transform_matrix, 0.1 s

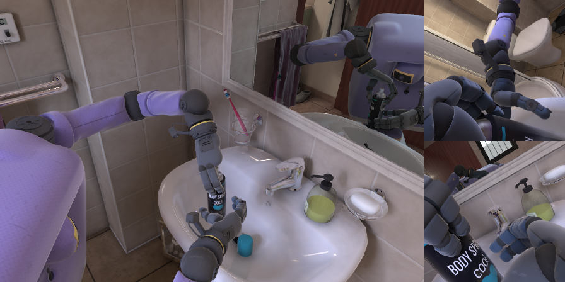R 566 153 936, -24 91 -33, 97 26 1, 70, tips 17 -3 106, 26 83 107, 7 83 107. L 554 173 1000, 34 -12 -93, -2 99 -13, 38, tips 17 -10 106, 26 -64 106, 7 -64 106. Camera 524 -414 1531, 3 82 -57, 100 -3 1
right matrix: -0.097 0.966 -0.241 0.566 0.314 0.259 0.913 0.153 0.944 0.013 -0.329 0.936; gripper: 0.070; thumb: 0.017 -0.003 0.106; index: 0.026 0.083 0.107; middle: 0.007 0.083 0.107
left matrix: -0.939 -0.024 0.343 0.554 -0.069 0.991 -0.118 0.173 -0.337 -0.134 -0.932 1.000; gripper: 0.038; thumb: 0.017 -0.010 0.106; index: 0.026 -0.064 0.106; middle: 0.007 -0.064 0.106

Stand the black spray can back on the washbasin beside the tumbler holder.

right matrix: -0.097 0.966 -0.242 0.572 0.314 0.260 0.913 0.129 0.945 0.012 -0.328 0.938; gripper: 0.071
left matrix: -0.939 -0.024 0.344 0.554 -0.069 0.991 -0.118 0.173 -0.338 -0.134 -0.932 1.000; gripper: 0.023; thumb: 0.019 -0.038 0.099; index: 0.026 -0.045 0.100; middle: 0.007 -0.054 0.104
